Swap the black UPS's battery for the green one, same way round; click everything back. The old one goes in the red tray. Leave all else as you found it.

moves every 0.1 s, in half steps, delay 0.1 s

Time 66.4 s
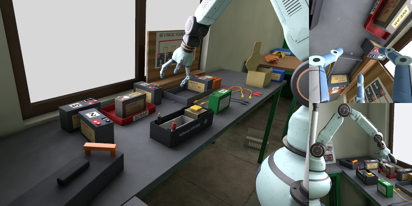C522 R528563500474591532429460557096t500444647i549528646m451528646e574450419

R597500526506504489500
R599502525507504487500
R599500527505504487500
R597500526495502485500
R598500529479502482500
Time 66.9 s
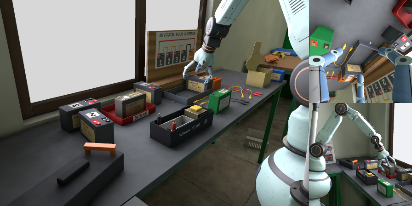C522 R555563507484591538427464557096t500444647i549528646m451528646e582448420

R599504531464502481500
R597510532455500482500
R584530528460500488500
R568552522469500491500
R542550513480500495500
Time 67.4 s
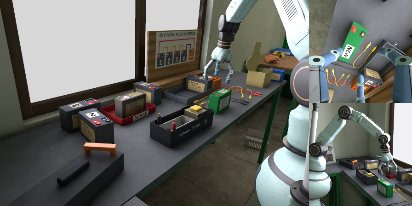C522 R581566513498600508423493564096t500444647i549528646m451528646e588457434

R514534503
R500518500
R498510499
hold
hold
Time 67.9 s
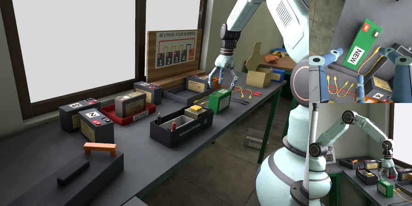C522 R586574515500600500423500564096t500444647i549528646m451528646e589464442

hold
R501520498
R501540498500498500500
R500546500
R500542500
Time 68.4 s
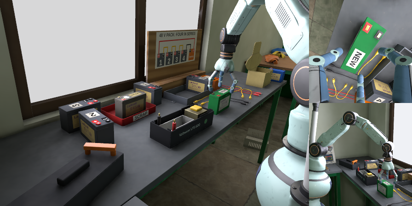C522 R586580515500600500423500564096t500444647i549528646m451528646e589466443

R498534499
R498528499
R500516500
hold
hold
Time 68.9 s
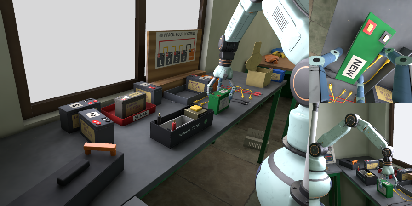C522 R586587515500600500423500564096t500444647i549528646m451528646e589470446

hold
Rt500523500i484491500m516491500
Rt500523504
Rt500532498i486492500
Rt500539486
Rt500543480i493495500m507495500
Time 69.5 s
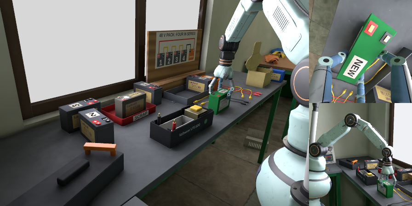C522 R587587514500600499423500564067t500461650i536523647m464523647e589469446

Ri491489499m509489499
Ri488478497m511477497
Ri487471495m513469495
Rm512469495
Rt500533483i487473495m512471495
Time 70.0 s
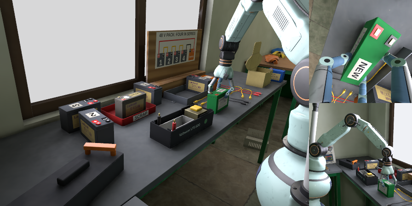C522 R587587514500600500423500563066t500468647i535528648m465529648e589469446

hold
hold
R499476502
R499448502
R499414502
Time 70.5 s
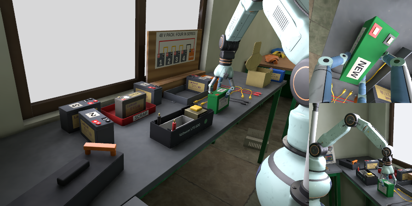C522 R587585514500600499423500563065t500467647i535527648m465527648e589469446

R499380497
R501372496500500500500
R501384498
R501412498
R500434500
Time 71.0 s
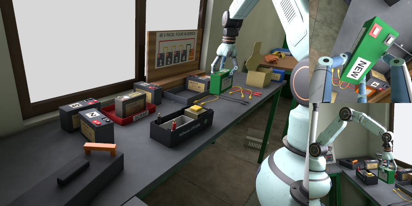C522 R586558514500600501423500564065t500467647i535527648m465527648e590458436

R501460498
R501478498
hold
hold
hold
R473488467
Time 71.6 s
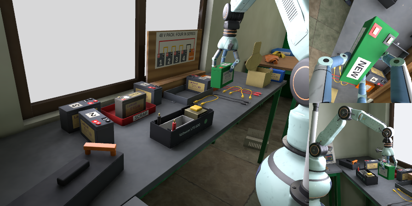C522 R587553515500600501423500564065t500467647i535527648m465527648e590456433

R447486434499500502500
R432486412499502504500
R430486409499502504500
R434490413498502506500
R434490413498502506500
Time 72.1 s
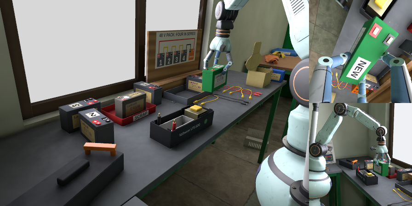C522 R572553496499600502423498564065t500466647i535527648m465527648e586448421

R432488412498502506500
R430486409498502506500
R432486412498502506500
R433488413498502506500
R433488413498502506500
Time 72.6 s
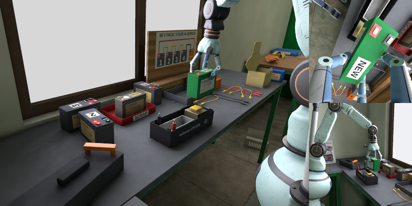C522 R553552473495600503425495566065t500466647i535527648m465527648e584441406

R432488410498502506500
R430486411498502506500
R433490414496502505500
R438502423496502505500
R449514435
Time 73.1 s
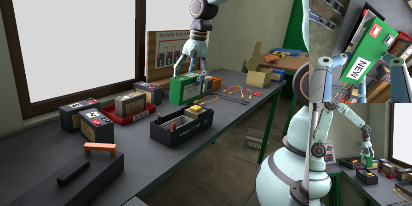C522 R534552450493600504427492567065t500466647i535527648m465527648e585438395

R471514462
R491508488
R502500501
R502496501
hold
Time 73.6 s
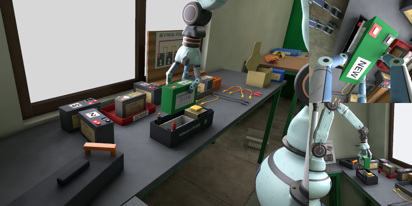C522 R529557443492600503427492568065t500466647i535527648m465527648e583438395

R501490498499500502500
hold
hold
R496504499498502499500
R491522497498504499500
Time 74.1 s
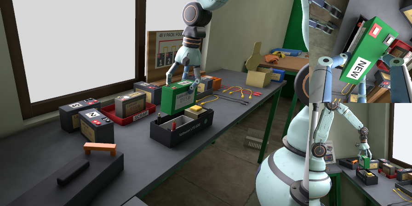C522 R529557443492600504427492568065t500466647i535527648m465527648e583438395

R492540497
R498548499
R502544501
R503532499
R501526498
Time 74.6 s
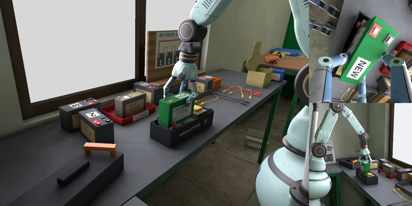C522 R527571443493600503428492569065t500466647i535527648m465527648e575442401

R501520498
R500508500
hold
hold
hold
R501506498
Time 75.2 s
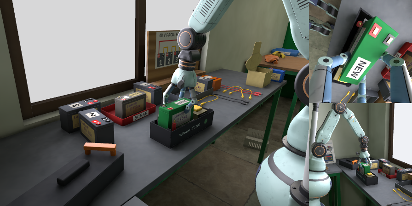C522 R527576443493600503428492569065t500466647i535527648m465527648e572445405

R501522498
R500528500
R502518501
R503512499
R501506498
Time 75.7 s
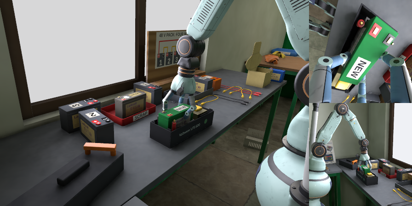C522 R527583443493600503428493569065t500466647i535527648m465527648e568448408

hold
R501494498
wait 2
R501504498t500519493i492490498m508488498
Rt500499500i500500501m501500500
Rt500498500i502501500m498501500
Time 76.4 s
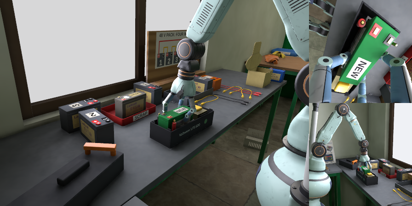C522 R527585443492600503428492569066t500466647i535528648m465528648e567448409

Rt500496500i504501500m496501500
Rt500487500i510502499m490502500
Rt500473499i521507497m478507498
Rt500479499i521506496m478507497
Ri511501498m488502498
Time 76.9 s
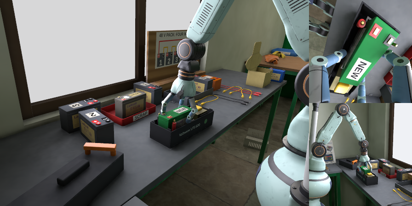C522 R527585443492600503428492569094t500452647i549532648m451533648e567449409

Rt500487500i500497500m501496500
Rt500486500i495496501
Rt500485500m505496501
Rt500484499
Rt500483499i499499500
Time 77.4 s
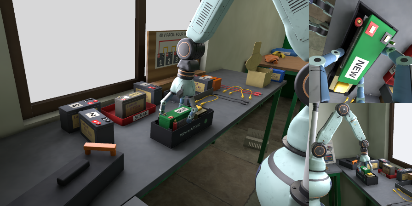C522 R527585444492600503428492569099t500448647i552530647m448530647e567449409

Rt500482499
Rt500482499
R505502493t500489500i497498500m502499500
R505474493t500505500i490494500m510494500
R505438493500502500500t500507500i490494500
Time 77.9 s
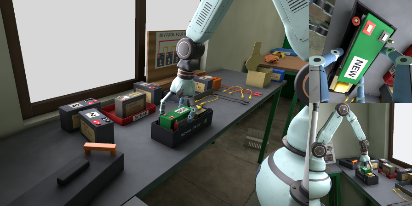C522 R527584443492600503428492569098t500445647i550529647m450529647e567448409

R493414485504508506500t500510500i490494500m510494500
R476412472508516513500t500507500i491495500m509493500
R455434454513522524500i496498500m504497500
R436460437514524533500t500504500i496498500m504498500
R426482427507526534500t500501500i499500500m501500500
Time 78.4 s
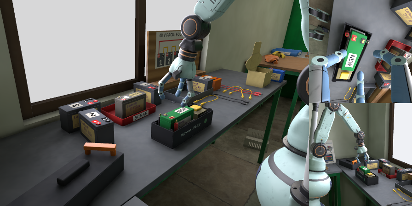C522 R520564436480597513439478576072t500455647i538522647m462522647e579439396

R422494428498528529500t500509498i488493497m513493497
R418500426488528521500t500503500i499499500m502499500
R419502424483526513500t500513497i486491496m515491496
R419502424480528510500t500498501i505502502m495503501
R419502424478528507500i505503501
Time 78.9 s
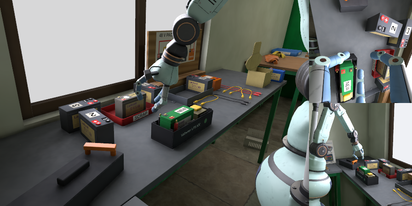C522 R498563417466593515466473590051t500464645i528516645m472516645e577439391

R418502426478526496500i508505502
R417500428476526485500t500498500
R415504427478526473500
R416510426480524461500
R426532433486522463500
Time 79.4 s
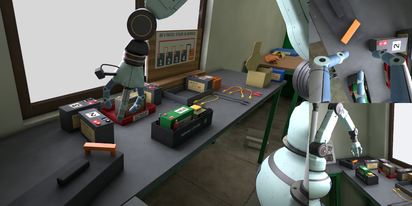C522 R476563397481598505489493599066t500459647i535520647m464521647e559446389

R442554449491520471500
R466552471495512483500
R487536489
R500516500
R501506503499500502500
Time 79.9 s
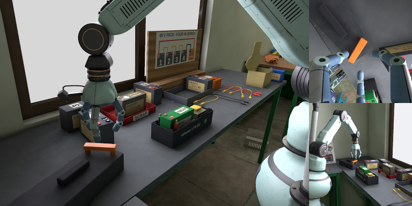C522 R466574387501600500500500600066t500459647i535520647m464521647e538461386

hold
R500502500
hold
hold
R500522500t500503500i497499500m503498500
R499544497500502500500t500510498i487493497m513492497
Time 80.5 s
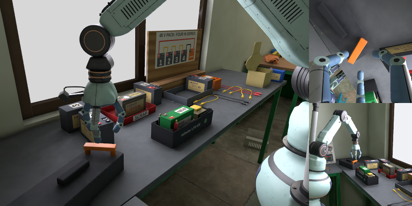C522 R466575388500600500500500600066t500459647i535520647m464521647e537461386

R498544499t500502500i498499500m502499500
R498530499
R500516500
R500506500
hold
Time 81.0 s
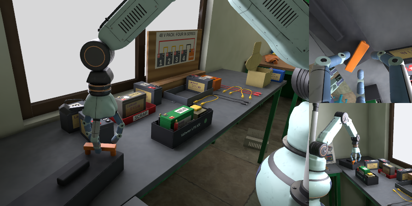C522 R466583387500600500501500600059t500462646i532519647m468519647e534465387

hold
Rt500504500i492495500m508495500
Ri489494503m511494503
Ri489494503m511494503
Ri488493502m512493502
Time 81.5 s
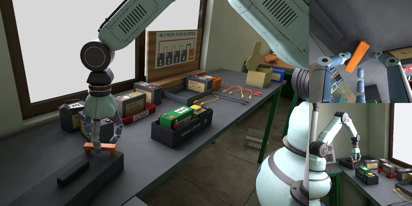C522 R466584387500600500501500600048t500465646i526515648m474515648e534466387

Ri485491498m515491498
Ri485491497m515491497
hold
hold
hold
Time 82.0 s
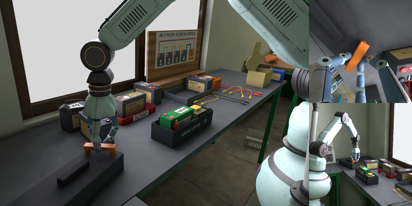C522 R466584387500600500501500600020t500466646i508505647m492505647e534466387

hold
Rt500503500i496498500m504498500
Rt500505500
hold
Rt500504499i492496495m508496495
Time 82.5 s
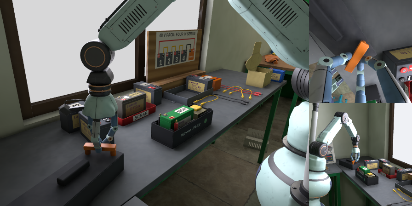C522 R466584387500600500501500600016t500468647i507504648m493504648e534466387

Rt500521492i473485478m527485478
Rt500535481i461477456m539478456
Rt500540475i458476445m542476445
R500492500i458477447m542477447
R500482500t500539476i458476447m542476447
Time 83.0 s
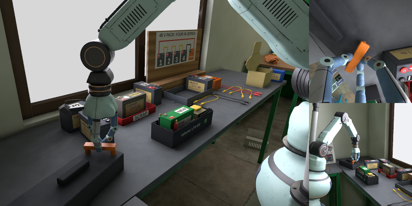C522 R466584387500600500501500600010t500471645i504502646m495502646e534466387

R500472500
R502464501t500538477
R500472500
R500484500
hold
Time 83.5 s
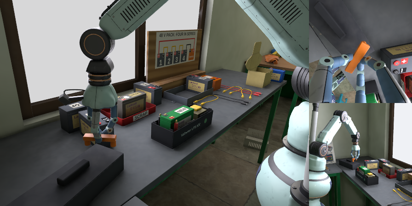C522 R466576387500600500501500600010t500472645i504503646m495503646e537462386

hold
hold
R512466508500508500500
R528436523500514500500
R551442542499520502500
R568466558501526503500
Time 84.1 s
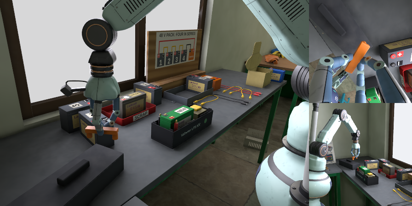C522 R468569389500600500506500600010t500472645i504503646m495503646e541458387

R576484565502528501500
R578494566500530500500
R578496566500530500500
R578496566502530501500
R580496567502532501500
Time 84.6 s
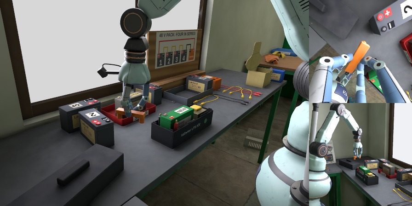C522 R489564406498600501532500595010t500472645i504503646m495503646e558448393

R578496566502530501500
R578496568502528501500
R578500566503526499500
R570512559503522499500
R559522549503518499500
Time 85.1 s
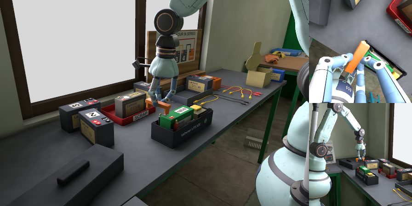C522 R510563424497600503557500582010t500472645i504503646m495503646e571442396

R532522529
R509518510
R500512500
R498506499502500501500
hold
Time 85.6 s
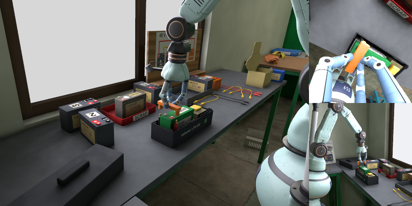C522 R518568431497600504563499578010t500472645i504503646m495503646e572442398

hold
hold
R501512498497502497500
R501526498496504494500
R498526499498504495500
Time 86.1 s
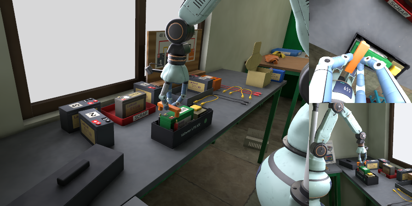C522 R519570431498600503564499577010t500472645i504503646m495503646e571443399

R498520499
R500510500
hold
hold
R500508500
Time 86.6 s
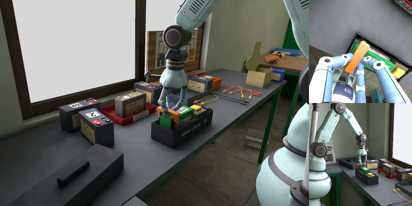C522 R518574431500600503565498576010t500472645i504503646m495503646e568445401

R500516500
R500520500
R500520500
R500526500
R500532500
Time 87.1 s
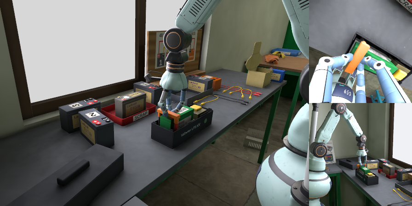C522 R518576431499600502565499576010t500472645i504503646m495503646e566446402

hold
R500530500
hold
hold
R500512500
R500496500
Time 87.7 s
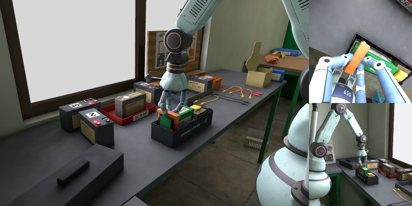C522 R518576431499600502565499576010t500472644i504503646m496503646e566446402

R500496500
hold
hold
Rt500521491i473484478m526485478
Rt500501500i499500500m501500500
Rt500498500i501501500m498501500
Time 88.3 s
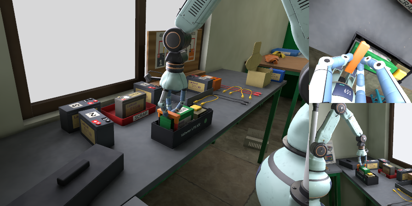C522 R518576431500600503565498576010t500472645i505503646m495503646e566445401

Rt500496500i503502500m497502500
Rt500490500i513507499m487507499
Rt500481500i524513499m477513499
Rt500486501m478512500
Rt500496501m485508500
